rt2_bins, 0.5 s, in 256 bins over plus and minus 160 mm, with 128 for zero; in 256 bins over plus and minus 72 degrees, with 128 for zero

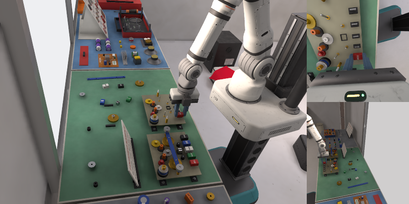R 388 8 48, -1 0 -100, -98 19 1, 27. Base. Camera 852 659 730, -35 -69 -63, -92 37 10

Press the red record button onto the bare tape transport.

0 128 128 121 128 128 128 253 128 128 128
